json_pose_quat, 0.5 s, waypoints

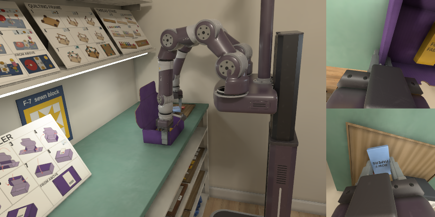R 482 -336 38, 0 0 -100, 90 43 0, 50. L 385 127 23, 7 0 -100, 0 -100 0, 13. Base. Camera -45 1172 561, 36 -88 -31, -93 -36 -8
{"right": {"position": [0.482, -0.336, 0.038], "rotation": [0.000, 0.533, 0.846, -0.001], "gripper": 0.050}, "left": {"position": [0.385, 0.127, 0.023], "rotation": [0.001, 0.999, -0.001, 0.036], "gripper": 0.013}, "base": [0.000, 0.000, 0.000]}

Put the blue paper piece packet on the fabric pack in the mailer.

{"right": {"position": [0.459, -0.292, 0.139], "rotation": [-0.002, 0.563, 0.826, -0.002], "gripper": 0.040}, "left": {"position": [0.385, 0.127, 0.022], "gripper": 0.000}}
